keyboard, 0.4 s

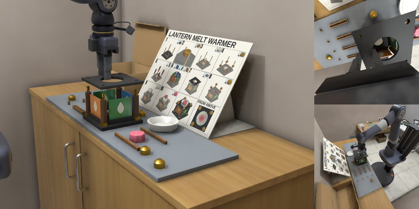R -162 264 1205, 0 100 1, 54 1 -84, 34. Base. Camera 414, 0 29 96, 100 -1 0

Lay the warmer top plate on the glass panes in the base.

> a1 f3 w1 x11
